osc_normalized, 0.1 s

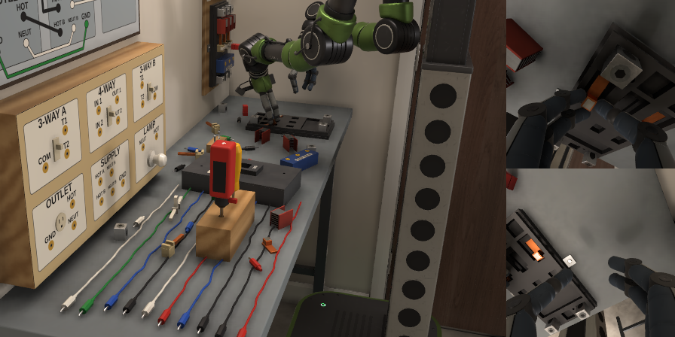R 308 -331 953, 0 0 -100, -46 -89 0, 43, tips 0 -31 145, 12 30 147, -12 29 147. L 365 -158 889, -36 5 -93, 40 -89 -20, 7, tips 0 14 144, 12 -14 147, -12 -7 146. Base. Camera -35 1703 1492, 22 -90 -38, -97 -25 4

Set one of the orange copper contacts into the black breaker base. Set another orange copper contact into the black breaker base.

[0.000, 0.000, 0.000, 0.000, 0.000, 0.000, 0.32, 0.000, 0.000, 0.000, 0.000, 0.000, 0.000, 0.000, 0.000, 0.000, 0.000, 0.000, 0.000, 0.000, 0.000, 0.000, 0.79, 0.000, 0.000, 0.000, 0.000, 0.000, 0.000, 0.000, 0.000, 0.000, 0.000, 0.000, 0.000]
